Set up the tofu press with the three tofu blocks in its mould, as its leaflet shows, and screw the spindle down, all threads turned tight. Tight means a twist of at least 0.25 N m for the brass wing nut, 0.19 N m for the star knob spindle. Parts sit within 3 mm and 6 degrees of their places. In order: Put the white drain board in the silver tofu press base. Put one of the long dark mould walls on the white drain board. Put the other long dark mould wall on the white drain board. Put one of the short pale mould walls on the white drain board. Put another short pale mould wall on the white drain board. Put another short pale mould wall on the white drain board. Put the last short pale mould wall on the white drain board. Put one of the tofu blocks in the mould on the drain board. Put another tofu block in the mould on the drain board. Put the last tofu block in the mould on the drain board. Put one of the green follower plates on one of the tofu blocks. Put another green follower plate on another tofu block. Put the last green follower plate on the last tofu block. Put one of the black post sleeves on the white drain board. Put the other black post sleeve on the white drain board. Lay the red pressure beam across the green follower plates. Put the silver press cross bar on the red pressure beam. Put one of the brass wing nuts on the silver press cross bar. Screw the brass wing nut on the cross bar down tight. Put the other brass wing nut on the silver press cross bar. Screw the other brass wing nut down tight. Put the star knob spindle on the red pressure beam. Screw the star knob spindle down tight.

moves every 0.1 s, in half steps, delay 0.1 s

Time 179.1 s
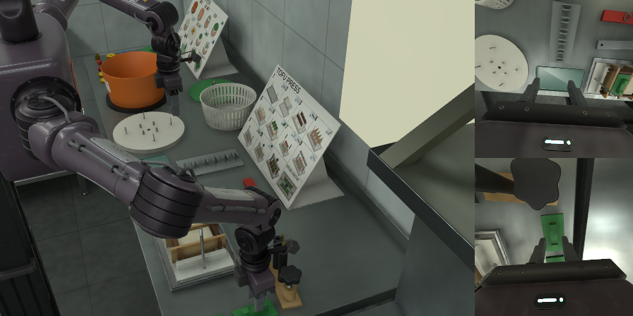C536 R505740443500600500538500408032e469624397 L446697593500600500535500406056e382605623

R496518500
R496524500
R496526500
R497522499
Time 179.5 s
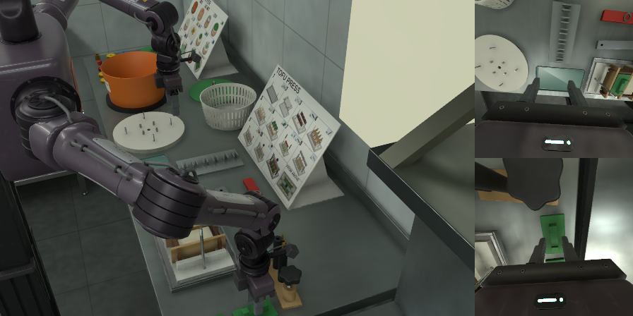C536 R504745443500600500538500408032e470626399 L446697593500600500535500406056e382605623

R498516501
R498510501
R499506498
hold
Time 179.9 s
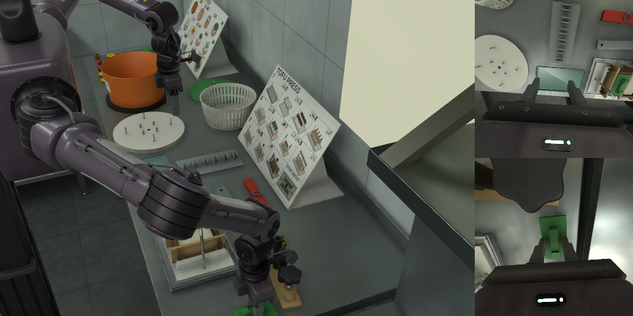C536 R504749443500600500538500408032e471627400 L446697593500600500535500406056e382605623

R497498499
R498498501500500500475
R498498501
hold
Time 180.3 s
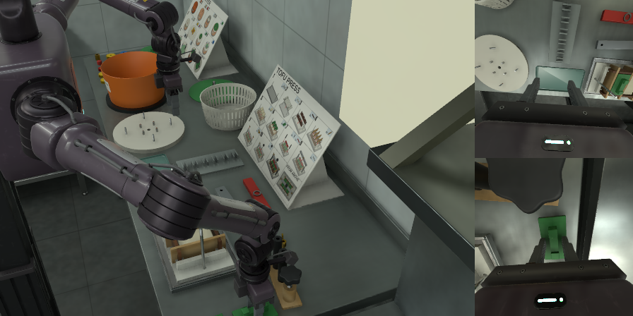C536 R504749443500600500538500408032e471627400 L446697593500600500535500406056e382605623

hold
hold
hold
hold
